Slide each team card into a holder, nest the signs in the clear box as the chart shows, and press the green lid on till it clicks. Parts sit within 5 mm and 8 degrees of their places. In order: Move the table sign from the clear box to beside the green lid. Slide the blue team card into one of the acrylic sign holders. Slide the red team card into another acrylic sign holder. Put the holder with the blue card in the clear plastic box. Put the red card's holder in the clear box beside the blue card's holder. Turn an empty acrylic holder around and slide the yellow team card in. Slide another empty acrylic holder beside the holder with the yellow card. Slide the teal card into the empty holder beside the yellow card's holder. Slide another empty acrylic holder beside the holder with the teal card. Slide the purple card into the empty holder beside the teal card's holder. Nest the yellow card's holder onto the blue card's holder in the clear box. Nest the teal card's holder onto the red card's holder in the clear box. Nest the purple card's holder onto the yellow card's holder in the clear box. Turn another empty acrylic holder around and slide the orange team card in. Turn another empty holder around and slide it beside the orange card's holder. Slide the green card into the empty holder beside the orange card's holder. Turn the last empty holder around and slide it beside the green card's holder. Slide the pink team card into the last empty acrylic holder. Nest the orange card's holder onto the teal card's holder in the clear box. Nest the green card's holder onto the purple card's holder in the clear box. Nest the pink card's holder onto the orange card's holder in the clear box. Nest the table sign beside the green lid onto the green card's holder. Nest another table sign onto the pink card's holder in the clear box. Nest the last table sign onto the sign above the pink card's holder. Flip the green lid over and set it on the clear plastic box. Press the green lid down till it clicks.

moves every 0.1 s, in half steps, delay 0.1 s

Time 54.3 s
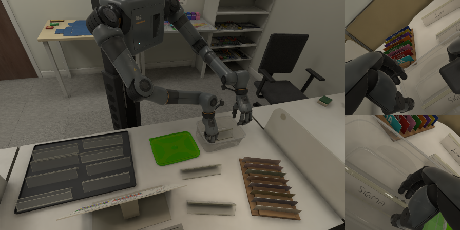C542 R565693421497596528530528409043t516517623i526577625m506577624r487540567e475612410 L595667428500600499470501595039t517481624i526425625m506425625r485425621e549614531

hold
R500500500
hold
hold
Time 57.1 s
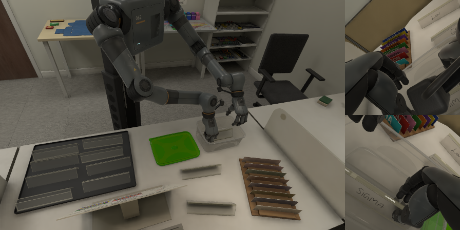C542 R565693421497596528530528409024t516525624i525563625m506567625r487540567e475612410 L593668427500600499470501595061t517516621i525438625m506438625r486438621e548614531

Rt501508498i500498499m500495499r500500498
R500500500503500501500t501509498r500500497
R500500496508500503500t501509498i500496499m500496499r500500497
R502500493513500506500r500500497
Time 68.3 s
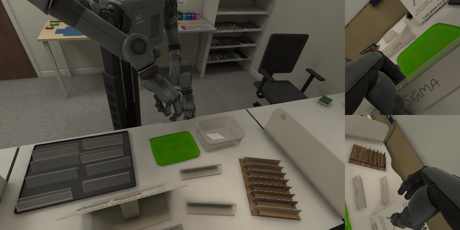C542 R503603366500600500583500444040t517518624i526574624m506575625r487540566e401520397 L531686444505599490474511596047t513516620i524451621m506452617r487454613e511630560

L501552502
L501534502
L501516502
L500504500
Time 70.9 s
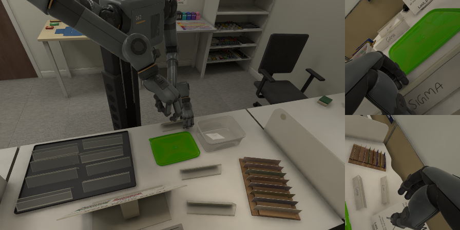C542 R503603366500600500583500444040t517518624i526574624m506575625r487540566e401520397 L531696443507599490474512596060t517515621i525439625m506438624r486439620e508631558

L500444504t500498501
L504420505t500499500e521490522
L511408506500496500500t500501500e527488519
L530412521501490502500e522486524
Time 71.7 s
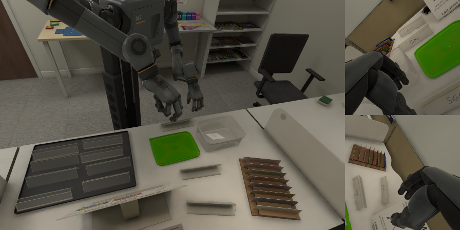C542 R503603366500600500583500444040t517518624i526574624m506575625r487540566e401520397 L545667456506599492459510591060t517515621i525439625m506438624r486438621e515625570

L571456565503476503500
L570456563503476503500
L571454565503476503500
L571456565504476505500
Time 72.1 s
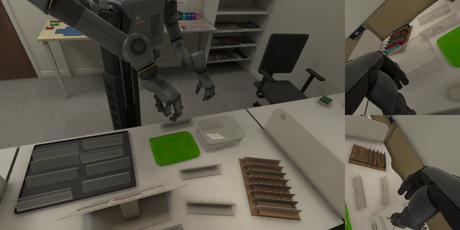C542 R503603366500600500583500444040t517518624i526574624m506575625r487540566e401520397 L560657470504600494443507582060t517515621i525439625m506438624r486438621e516620578

L571456565503474503500
L570456563503476503500
L571456565503476503500
L570454563503476503500
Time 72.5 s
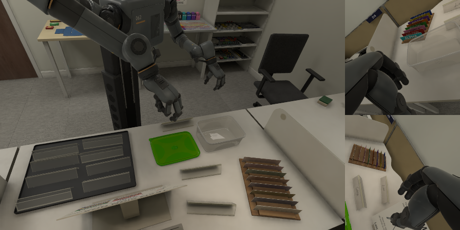C542 R503603366500600500583500444040t517518624i526574624m506575625r487540566e401520397 L575648484502600497429504570060t517515621i525439625m506438624r486438621e518615583

L567456562503476503500
L561460558505478502500
L551468547503482501500
L530482527503490501500
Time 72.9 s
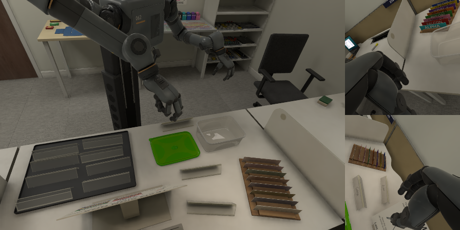C542 R503603366500600500583500444040t517518624i526574624m506575625r487540566e401520397 L588640496500600499418500558060t517515621i525439625m506438624r486438621e521612585

L510494509
hold
hold
hold
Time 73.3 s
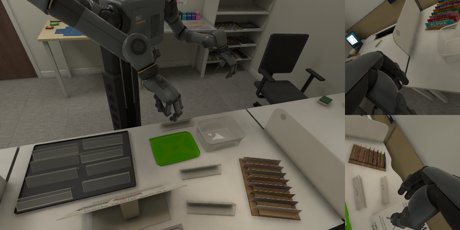C542 R503603366500600500583500444040t517518624i526574624m506575625r487540566e401520397 L590639497500600500418500557060t517515621i525439625m506438624r486438621e522611585

hold
B503500496
B511500485
B523499467
R504504494 L504502494500500500500 B534498450
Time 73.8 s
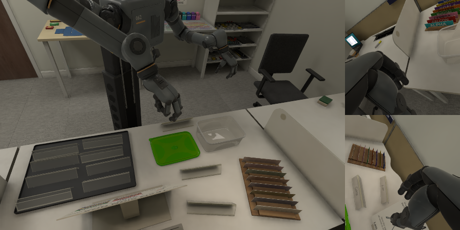C542 R501603364500600499581500442040t517518624i526574624m506575625r487540566e400520397 L591638493500600500419500559060t517515621i525439625m506438624r486438621e529611579

R504506489 L506504489 B542498440
R502506490 B546497436
L500500496 B547497433
B546497435
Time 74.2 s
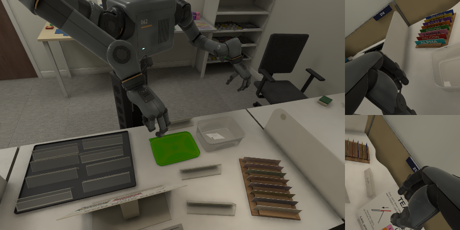C542 R489604344500600500569500428040t517518624i526574624m506575625r487540566e395519397 L602639454500600500431500573060t517515621i525439625m506438624r486438621e558611550

B540498445
B531499458
B520499473
R500496508 L500498508 B509500488
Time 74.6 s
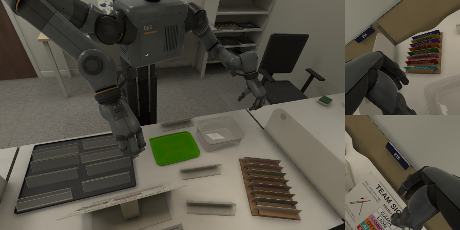C542 R477604330500600500557500418040t517518624i526574624m506575625r487540566e392519396 L605639421500600501444499583060t517515621i525439625m506438624r486438621e574611526

R500494508 L500496511 B501500491
B499500481
L497498503 B500500463
L499500493 B500500448
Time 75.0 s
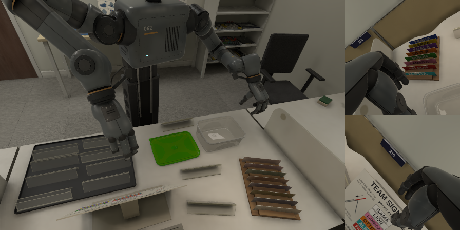C542 R471603331500600500553500415040t517518624i526574624m506575625r487540566e388520400 L603639416500600500447500585060t517515621i525439625m506438624r486438621e577611521

R496504493 B500500438
B500500431
L496498502 B500500428
B500500426
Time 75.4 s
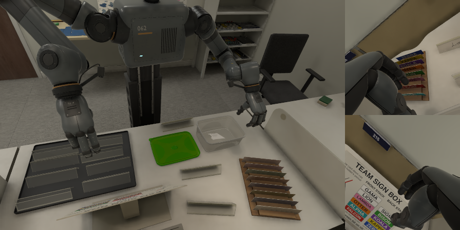C542 R443604333500600500536500407040t517518624i526574624m506575625r487540566e375519420 L589639392500600500464500593060t517515621i525439625m506438624r486438621e584611500

B500500428
B500500433
B500500442
L502500501 B500500453
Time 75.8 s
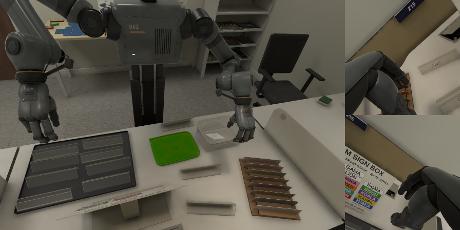C542 R415603343500600500516500401040t517518624i526574624m506575625r487540566e366519441 L569639371500600500484500599060t517515621i525439625m506438624r486438621e587611478

B500500467
R504500501 L503500503 B500500482
R504500499
R505500497 L504502501
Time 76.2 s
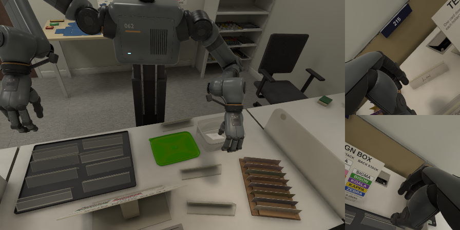C542 R403604350500600500508500400040t517518624i526574624m506575625r487540566e364520449 L560639363500600500493500600060t517515621i525439625m506438624r486438621e587611471

hold
hold
hold
hold
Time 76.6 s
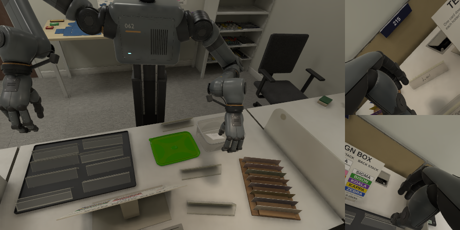C542 R404603349500600500508500400040t517518624i526574624m506575625r487540566e364520448 L561639364500600500493500600060t517515621i525439625m506438624r486438621e587611472

R500508500e500508500 L500508500e500508500
R500524500e500524500 L500524500e500524500
R500540500e498540499 L500542500e499538502
R500550500e497548497 L500550500e497544501
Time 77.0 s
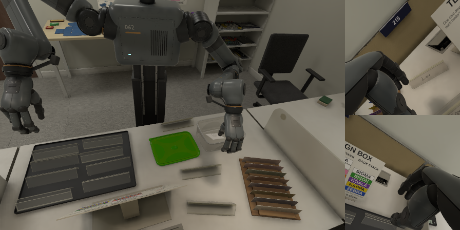C542 R404607349500600500508500400040t517518624i526574624m506575625r487540566e364525448 L561643364500600500493500600060t517515621i525439625m506438624r486438621e587616472

R500550500e497546497 L500548500e497544501
R500544500e499544497 L500544500e500542500
R500538500e500540500 L500540500e500540500
R500532500e503534503 L500532500e503538499
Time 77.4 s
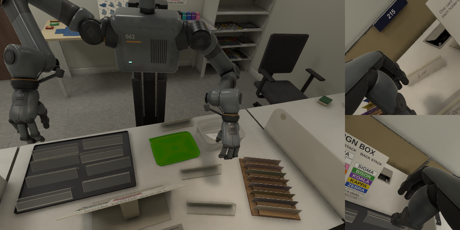C542 R404618349500600500508500400040t517518624i526574624m506575625r487540566e363535447 L561653364500600500493500600060t517515621i525439625m506438624r486438621e586625472

R500518500e507522504 L500518500e503528497
hold
hold
hold
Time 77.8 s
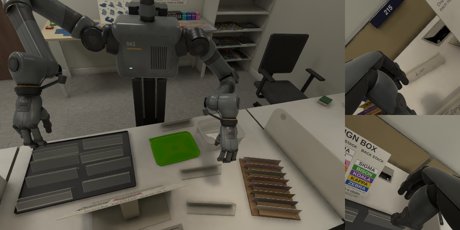C542 R404621349500600500508500400040t517518624i526574624m506575625r487540566e364537448 L561656364500600500493500600060t517515621i525439625m506438624r486438621e587629472

hold
Lt500492503i501491501m500491501r499490501
Lt499482503i502477501m500478501r498477501
Lt499489502i502476501m500473500r497471500
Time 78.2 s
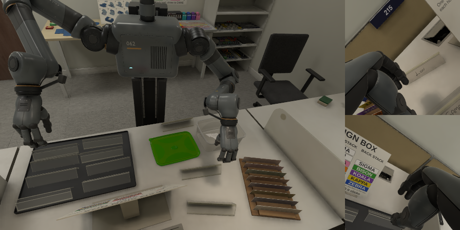C542 R404621349500600500508500400040t517518624i526574624m506575625r487540566e364537448 L560656364500600500493500600061t517511623i525433625m506433625r486432621e587629472

Lt500499500i502477500m500472499r498478500
Lt500510499i502480499m500480500r498481500
Lt500510498i501485498m500484499r499484499
Lm500491499r499489499
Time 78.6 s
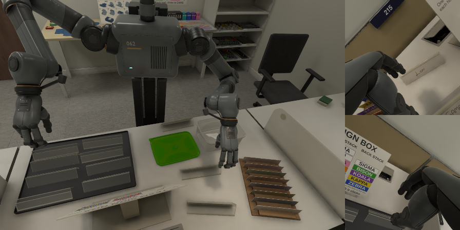C542 R404621349500600500508500400040t517518624i526574624m506575625r487540566e364537448 L560656364500600500493500600092t517509623i528401626m506400625r483401622e587629472

Li501494498
hold
hold
hold
